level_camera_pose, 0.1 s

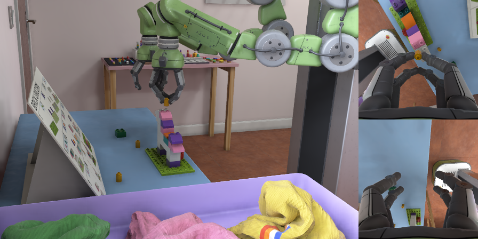R -103 311 1465, 0 100 0, 95 0 32, 71, tips 18 -43 146, 18 44 147, -18 43 147, -18 -43 147. L -28 287 1166, 0 100 0, -98 0 20, 9, tips 18 12 145, 18 -13 146, -18 -5 142, -18 5 143. Base. Camera 460, 1 29 96, 100 -3 0
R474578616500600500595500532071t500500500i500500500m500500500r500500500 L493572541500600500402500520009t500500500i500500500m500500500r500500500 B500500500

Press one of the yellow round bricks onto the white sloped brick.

Rt500501500 L493572541500600500402500520000t500477488i500534480m500524485r500475485
